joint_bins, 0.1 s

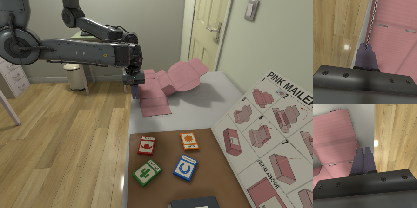R joints -15 11 -16 100 -36 -80 -36, 291 -161 65, 1 0 -100, -100 0 -1, 5. L joints -10 2 -37 91 34 -80 -86, 305 64 58, 1 1 -100, 100 1 1, 2. Torso joints 725. Base. Camera 268 -838 495, 15 80 -58, 98 -18 0

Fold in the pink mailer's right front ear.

135 125 129 121 127 127 126 20 128 128 128 128 128 128 128 0 128 128 128 128
